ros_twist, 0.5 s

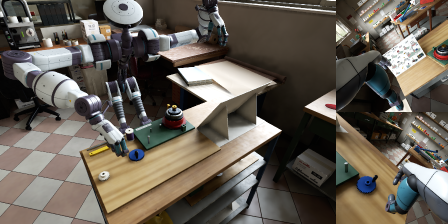R 805 -316 93, 4 1 -100, 94 33 4, 21, tips 24 29 133, 25 87 135, 8 54 93. L 476 483 423, 0 0 -100, -100 0 0, 119, tips 21 14 152, 30 -130 154, 6 -130 154. Base. Camera 1467 -424 746, -72 41 -56, 49 87 0

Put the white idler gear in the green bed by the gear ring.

right_twist: {linear: {x: 0.056, y: -0.157, z: -0.035}, angular: {x: 0.00, y: -0.01, z: 0.15}}
right_gripper: {position: 0.021}
right_thumb: {thumb_x: 0.000, thumb_y: 0.000, thumb_z: 0.000}
right_index: {index_x: 0.000, index_y: 0.000, index_z: 0.000}
right_middle: {middle_x: 0.000, middle_y: 0.000, middle_z: 0.000}
left_twist: {linear: {x: 0.000, y: 0.000, z: 0.000}, angular: {x: 0.00, y: 0.00, z: 0.00}}
left_gripper: {position: 0.119}
left_thumb: {thumb_x: 0.000, thumb_y: 0.000, thumb_z: 0.000}
left_index: {index_x: 0.000, index_y: 0.000, index_z: 0.000}
left_middle: {middle_x: 0.000, middle_y: 0.000, middle_z: 0.000}
cmd_vel: {linear: {x: 0.000, y: 0.000}, angular: {z: 0.000}}
